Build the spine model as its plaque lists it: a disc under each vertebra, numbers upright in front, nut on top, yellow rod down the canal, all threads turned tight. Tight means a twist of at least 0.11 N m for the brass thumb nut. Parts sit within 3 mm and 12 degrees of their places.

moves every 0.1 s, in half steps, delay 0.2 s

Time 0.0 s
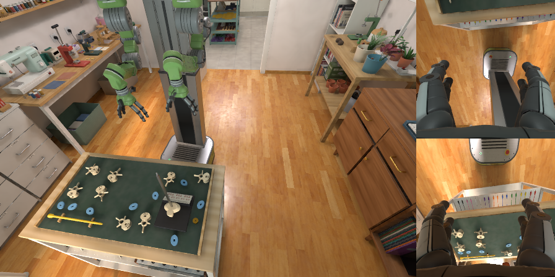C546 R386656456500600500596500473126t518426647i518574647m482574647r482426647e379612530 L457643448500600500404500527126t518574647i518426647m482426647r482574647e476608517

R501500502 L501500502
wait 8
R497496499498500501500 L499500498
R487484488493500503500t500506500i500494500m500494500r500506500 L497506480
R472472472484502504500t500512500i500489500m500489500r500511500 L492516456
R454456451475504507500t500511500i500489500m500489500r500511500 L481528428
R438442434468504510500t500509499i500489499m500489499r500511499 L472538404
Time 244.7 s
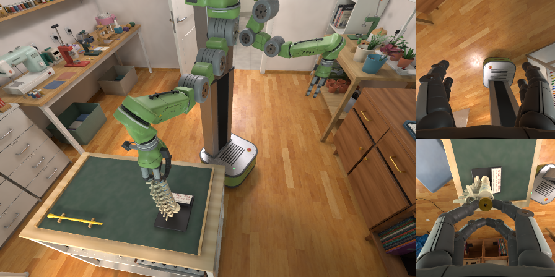C546 R451625338500600500543500590017t518484646i518517646m482505642r482494642e480584406 L650653495500600500437500422126t518574647i518426647m482426647r482574647e592607543

R485496495500618500500t500517493i500477491m500490495r500510496e492472497
R485496499500618500500t500516493i500479491m500491495r500509495
R484496504501616502500t500515494i500479492m500492496r500508496
R483496506501616502500i500481492r500507496
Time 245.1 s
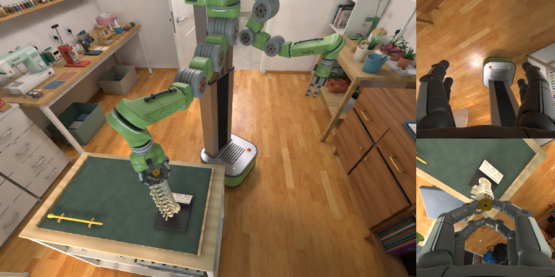C546 R448625336501600500597499523017t518484646i518517646m482505642r482494643e478578405 L649653495500600500437500422126t518574647i518426647m482426647r482574647e592607544

R485496510500616500500t500515494m500493497r500506497
R487496516498616501500t500514494e494504507
R489496517498616501500i500482493m500494497e495514508
R493496520500618500500e494514507
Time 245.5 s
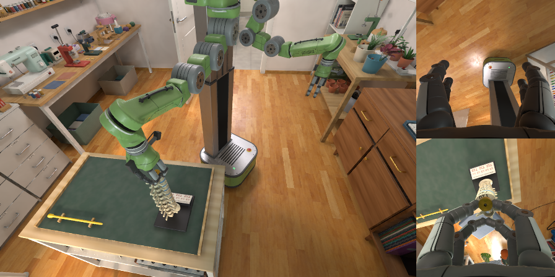C546 R445625337500600500580500440018t518483647i518517646m482506642r482494642e477576406 L650653496500600500437500422126t518574647i518426647m482426647r482574647e592607543

R495498521500618500500
R500498522500618500500
R504496522502616499500
R508496521502616499500
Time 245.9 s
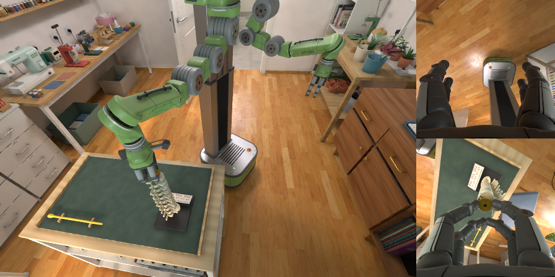C546 R443625341500600500493500400018t518483647i518517646m482506643r482494642e476580408 L650653496500600500437500422126t518574647i518426647m482426647r482574647e592607544

R512498519500618500500
R513496517500616500500e509500512
R516496513500616500500
R519498510500618500500
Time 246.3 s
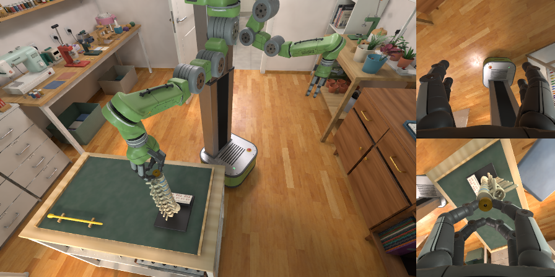C546 R444625344500600500425500433018t518483646i518517646m482506643r482494642e478579412 L650653495500600500437500422126t518574647i518426647m482426647r482574647e592607543

R519498506500618500500
R518496502500616500500e510488503
R517496500500608500500e507496497
R511496500500568500500e503494497
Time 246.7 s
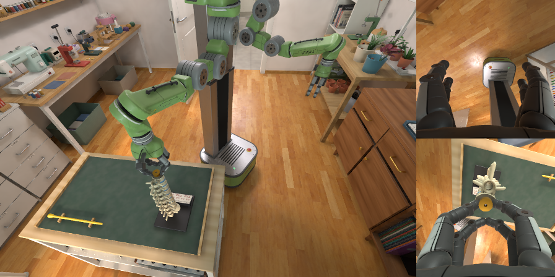C546 R448625345500600500401500516018t518483646i518517647m482506643r482494642e481576413 L650653496500600500437500422126t518574647i518426647m482426647r482574647e592607543

R503496501500524500500i499481492e501494497
hold
hold
hold
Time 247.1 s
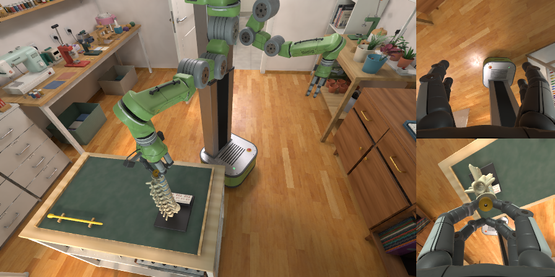C546 R450625344500600501416500554018t518484646i518518647m482506643r482494642e481576413 L650653495500600500437500422126t518574647i518426647m482426647r482574647e591607544

hold
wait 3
R500494504500494500500t500507498i499490497m500496499r500503499
R498494505499482498500t500501500i500499500m500499500r500501500
R492496507497446499500t500499500i500501500m500501500r500499500
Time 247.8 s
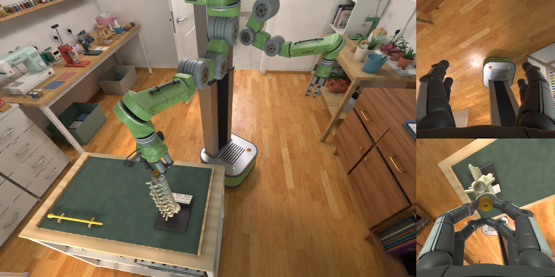C546 R450625344500600501415500552018t518483647i518518647m482506643r482494642e481576413 L650653495500600500437500422126t518574647i518426647m482426647r482574647e591607544

R486496509498408501500t500499500i500502500m500502500r500498500
R484498508500392500500t500498500m500502500r500498500
R484498502500390500500t500497500i500502500m500503500r500497500e488518490 Le500498500
R484500497500390500500t500496499i500503499m500504500r500496500e488518490
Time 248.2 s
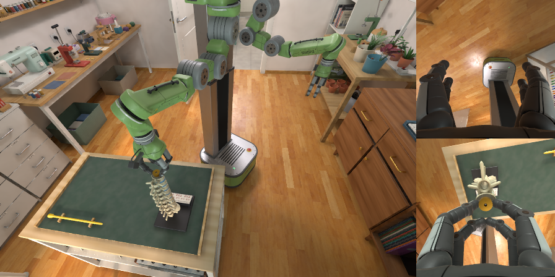C546 R448625345500600500400500507023t518481647i518520647m482508643r482492643e480578413 L650653496500600500437500422126t518574647i518426647m482426647r482574647e591607544

R485500495500390500500t500498499m500505500r500495500e487512488 Le501502497
R487498494500390500500i500501500m500508502r500492502e488506485 Le502496499
R490496491499388498500m500509503r500492503e490502485 Le501496502
R492498490499390498500i500499500m500508503r500493503
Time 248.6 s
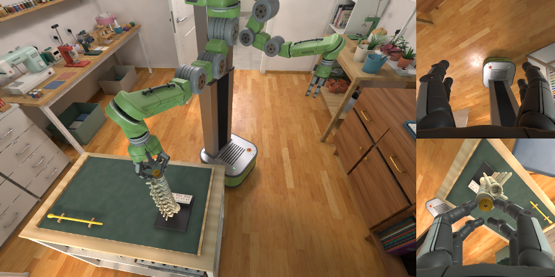C546 R444625343500600500436500423028t518478646i518523646m482513643r482487643e477581410 L650653495500600500437500422126t518574647i518426647m482426647r482574647e592607543

R496498489498390501500r500495502
R499498487498388501500m500503501
R505498485500390500500r500498501
R508496486500390500500
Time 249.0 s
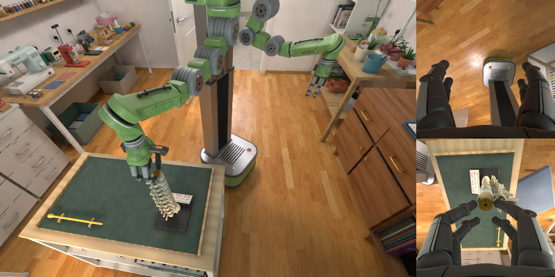C546 R443625340500600500504500400028t518478646i518522647m482520646r482480646e476580407 L650653496500600500437500422126t518574647i518426647m482426647r482574647e591607544

R509496490498390501500m500501500
R511496494497390499500
R514498497499390498500
R517498500500388500500
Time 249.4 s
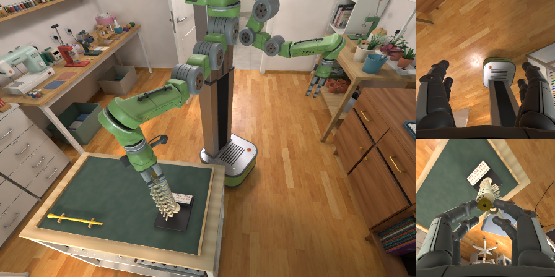C546 R445625337500600500577500436027t518478646i518522647m482521647r482478647e477577405 L650653495500600500437500422126t518574647i518426647m482426647r482574647e591607544

R519498504498388501500
R519498506498390501500
R516496509500390500500
R515498511500390500500
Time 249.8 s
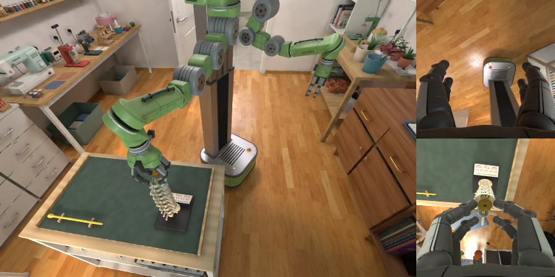C546 R449625336500600500597500526027t518478646i518522647m482522647r482478647e479580405 L650653496500600500437500422126t518574647i518426647m482426647r482574647e591607544

R513498517499388498500
R510498520500390500500
R508498521500390500500
R505498519500390500500
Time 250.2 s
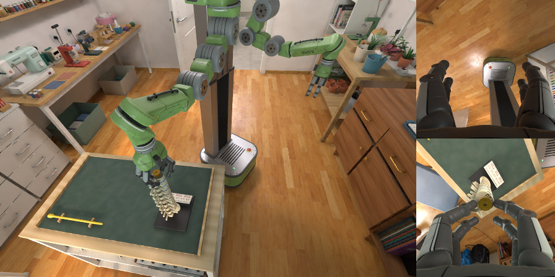C546 R451625338500600500554500584027t518478646i518522647m482522647r482478647e480586406 L650653495500600500437500422126t518574647i518426647m482426647r482574647e591607544

R501496519500398500500
R499498515500436500500
hold
hold
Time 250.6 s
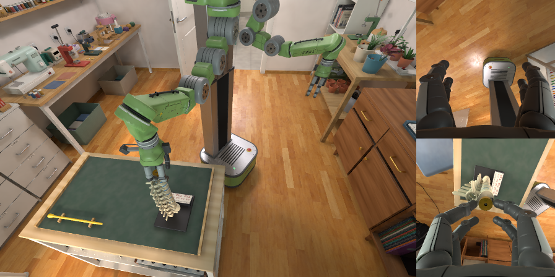C546 R452625341500600500481500598027t518478646i518522647m482522647r482478647e481590408 L650653496500600500437500422126t518574647i518426647m482426647r482574647e591607544

hold
R500496504500500500500
Rt500502501i500497500m500497500r500503500
Rt500504501i500495500m500495500r500506500
R501498504500502500500t500504500
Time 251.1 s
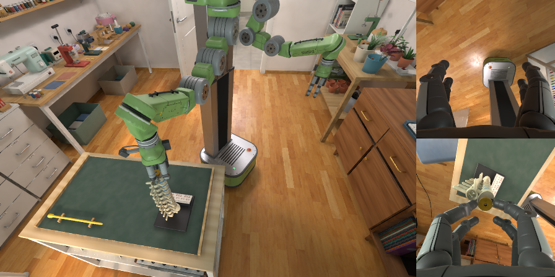C546 R452625341500600500477500597027t518478646i518522647m482522647r482479647e480589408 L650653495500600500437500422126t518574647i518426647m482426647r482574647e591607544

Rt500506500i500495500m500495500r500505500
R501498504500502500500t500504499i500496499m500496499r500504499
R500498504500504500500t500510496i500486494m500488495r500513494
R500498504500506500500t500515493i500477490m500481491r500520490
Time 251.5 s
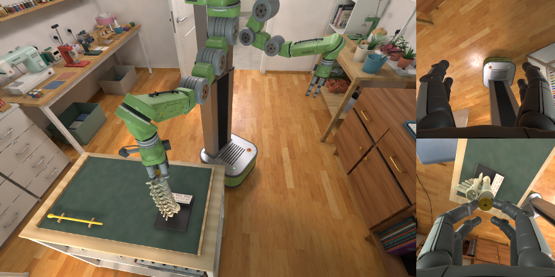C546 R452625341500600500478500598020t518482647i518519647m482516646r482485647e481589408 L650653496500600500437500422126t518574647i518426647m482426647r482574647e591607544

R501498502500522500500t500516493i500477490m500482492r500518491
R501496497500544500500i500477490
R500496494500576500500
R498496490500602500500
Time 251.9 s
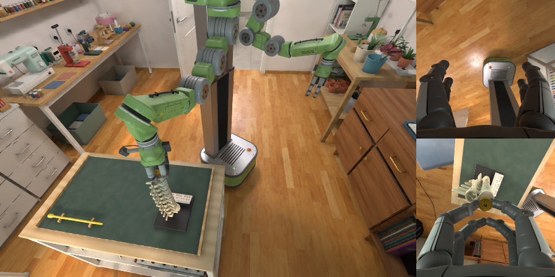C546 R452625340500600501496499600017t518483646i518517646m482506642r482495642e481588407 L650653495500600500437500422126t518574647i518426647m482426647r482574647e591607544

R495496487500614500500i500478490m500490495r500510495
R490496491498616501500e495476493
R487496494498616501500e494478496
R485496495500618500500i500479491r500509496e492472497
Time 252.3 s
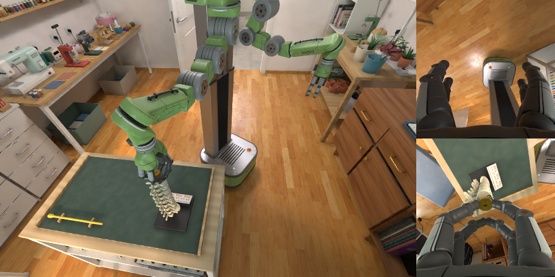C546 R451625337500600500570499571017t518483646i518517646m482506642r482495642e480582406 L650653495500600500437500422126t518574647i518426647m482426647r482574647e591607544

R485496499500616500500e492474495
R482496505501616502500e490478497
R483496506501616502500e493484503
R485496510500616500500
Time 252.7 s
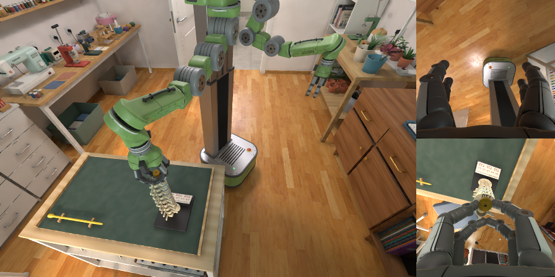C546 R447625336500600500600500491017t518483646i518517646m482506642r482495642e478577405 L650653495500600500437500422126t518574647i518426647m482426647r482574647e591607544

R486496514500616500500
R487498518500618500500
R493496520500616500500t501515494m500491496
R495496521500616500500e498514511
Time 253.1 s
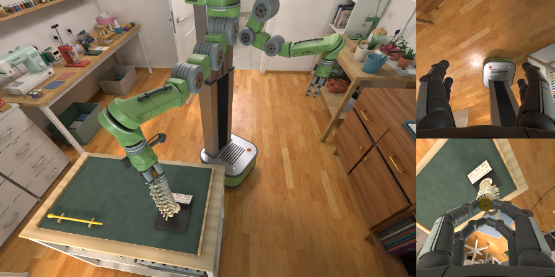C546 R444625338500600500556500417017t518483646i518517646m482506642r482495642e476576406 L650653496500600500437500422126t518574647i518426647m482426647r482574647e591607544

R500498522500618500500
R504496522500618500500
R508496521500616500500
R512498519500616500500t500514494i500480492
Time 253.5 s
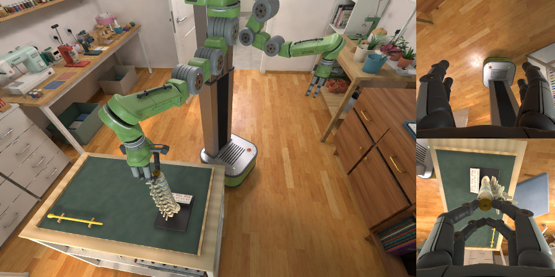C546 R443625342500600500471500404017t519483646i518517646m482506642r482495642e477579409 L650653496500600500437500422126t518574647i518426647m482426647r482574647e592607544

R515496516500616500500m500492496r500508496
R516496513502616499500e510490509
R517498511500616500500e511490507 Le500502500
R519498506500618500500e510496505
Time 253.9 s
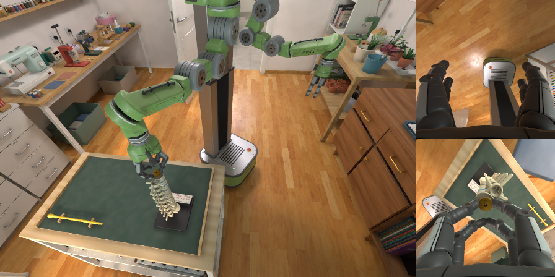C546 R446625344500600500408500461018t519483646i518517646m482506642r482495642e479577413 L650653496500600500437500422126t518574647i518426647m482426647r482574647e592607544

R518496502500618500500e507502497
R516496498500608500500e507494497 Le500502500
R511498500500568500500e505492496
Re502496499 Le500502500
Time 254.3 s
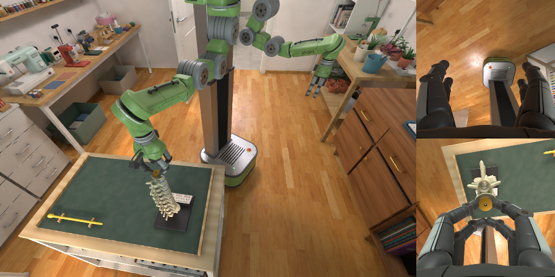C546 R449625344500600500411500545018t519483646i518517646m482506642r482495642e481576413 L650653496500600500437500422126t518574647i518426647m482426647r482574647e592607543

hold
R500496504
Rt500510496i500484494m500493497r500507497
R500496504500494500500t500504499i500494498m500498499r500502499
R498496505500482500500t500499500i500501500m500501500r500499500
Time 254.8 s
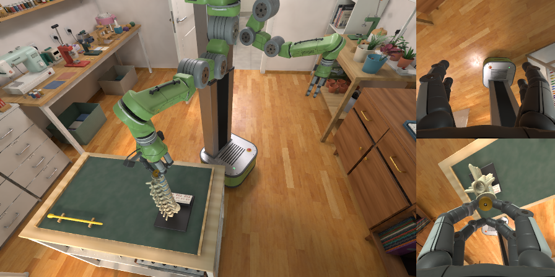C546 R450625344500600500416500554018t519483646i518517646m482506642r482495642e481576413 L650653495500600500437500422126t518574647i518426647m482426647r482574647e592608543

R492498507498444501500t500499500i500501500m500501500r500499500
R486498508497406499500t500498500i500502500m500502500r500498500
R483498506499388498500t500498500i500502500m500502500r500498500e486522492 Le500498500
R481498501500384500500t500496500i500503500m500503500r500496500e487520488 Le500496500
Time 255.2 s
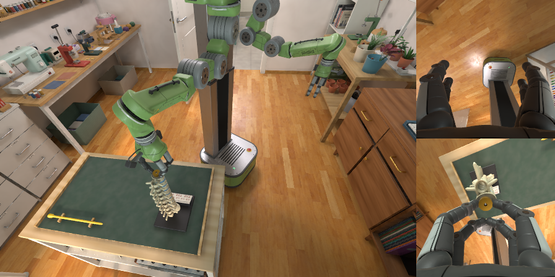C546 R449625345500600500403500526021t519482647i518519647m482508643r482493643e480578413 L650653496500600500437500422126t518574647i518426647m482426647r482574647e592608543

R482498498500384500500m500503500r500497500e486514486 Le500496500
R485496495500384500500t500499500i500501500m500507502r500492502
R488498492500384500500m500508503r500491503
R489498489498384501500m500509503r500491503
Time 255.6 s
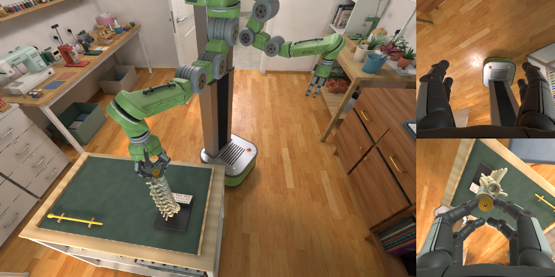C546 R445625344500600500418501442028t519478647i518522647m482511643r482490643e478581411 L650653496500600500437500422126t518574647i518426647m482426647r482574647e592607544

R493496488498384501500r500493502
R498498488500386500500m500504501
R503498486500386500500r500497501
R506498487497384499500
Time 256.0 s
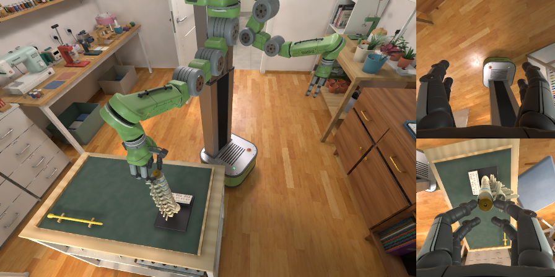C546 R443625341500600500492500400027t519479647i518522647m482520646r482480646e476580408 L650653496500600500437500422126t518574647i518426647m482426647r482574647e591607544

R508498488497384499500
R512498491500384500500m500501500
R515496494500384500500
R516496498498384501500
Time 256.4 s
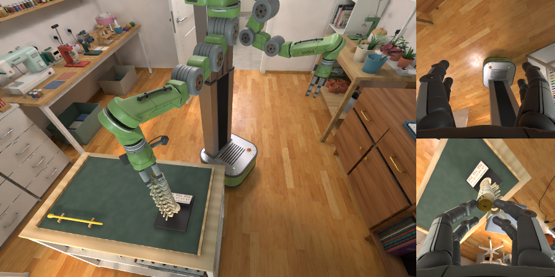C546 R444625337501600500572500430027t519478647i518522647m482521646r482478646e477577405 L650653495500600500437500422126t518574647i518426647m482426647r482574647e592607544

R517496500498384501500
R519500506500384500500
R519498510500384500500
R515498511500392500500
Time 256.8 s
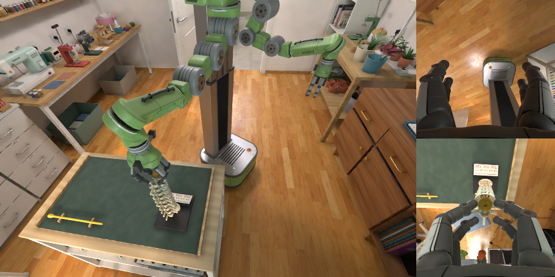C546 R448625336500600500599500511027t519478647i518522647m482522646r482478646e479579405 L650653496500600500437500422126t518574647i518426647m482426647r482574647e591607544

R508496510500434500500
R503498507500478500500
hold
hold
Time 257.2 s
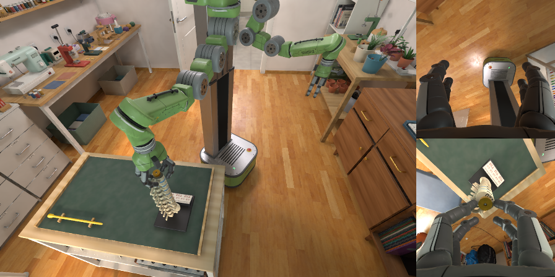C546 R450625337500600500574500567027t519478647i518522647m482522646r482478646e480583405 L650653496500600500437500422126t518574647i518426647m482426647r482574647e591607544

hold
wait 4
R501498504t500505500i500495500m500496500r500505500
hold
R501498504499502498500t500505500i500495500m500496500
